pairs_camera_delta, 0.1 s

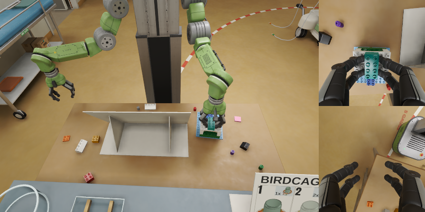R -537 -60 1085, 7 68 73, 96 -25 14, 62, tips 19 -39 146, 18 39 147, -18 39 147, -18 -38 147. L 242 79 892, 7 69 72, -98 -8 17, 25, tips 18 20 145, 18 -21 146, -18 -21 146, -18 20 146. Base. Camera 802, -7 -68 -73

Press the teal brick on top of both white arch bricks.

R: position x=+0 y=+0 z=+0 rotation rx=+0.1 ry=+0.0 rz=+0.0 grip=+1 index index_x=+0 index_y=+0 index_z=+0 middle middle_x=+0 middle_y=+0 middle_z=+0 ring ring_x=+0 ring_y=+0 ring_z=+0 | L: position x=+0 y=+5 z=+10 rotation rx=+0.4 ry=-0.1 rz=+0.1 grip=-15 thumb thumb_x=+0 thumb_y=-22 thumb_z=-9 index index_x=+0 index_y=+32 index_z=-15 middle middle_x=+0 middle_y=+33 middle_z=-15 ring ring_x=+0 ring_y=-33 ring_z=-16 | base forward=+0 left=+0 turn_left=+0.0
